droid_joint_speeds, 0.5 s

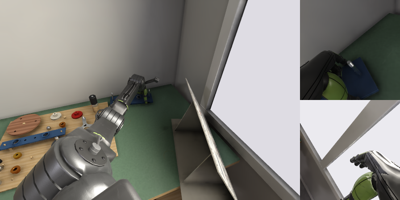R joints 101 57 -57 121 -93 101 -128, 406 -207 384, 0 -1 -100, 98 18 0, 96, tips 15 -12 123, 21 106 124, 4 106 125, -13 107 122, -28 104 102. L joints 36 46 6 46 21 -57 32, 520 690 15, 15 -9 -99, -50 -87 0, 57, tips 15 2 125, 15 -96 126, 6 -44 63, -10 -41 57, -22 -42 51. Torso joints 463. Base. Head 52 38. Camera 79 73 594, 48 62 -62, 79 -62 0

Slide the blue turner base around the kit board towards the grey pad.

[0.00, 0.00, 0.00, 0.00, 0.00, 0.00, 0.00, 0.00, 0.000, 0.000, 0.000, 0.000, 0.000, 0.000, 0.000, 0.000, 0.000, 0.000, 0.000, 0.000, 0.000, 0.000, 0.000, -0.34, 0.04, 0.12, 0.44, 0.23, -0.13, -0.16, 0.57, 0.000, 0.000, 0.000, 0.000, 0.000, 0.000, 0.000, 0.000, 0.000, 0.001, -0.003, -0.002, 0.000, 0.000, 0.000, 0.000, 0.000, 0.000, 0.000, 0.00, 0.00]
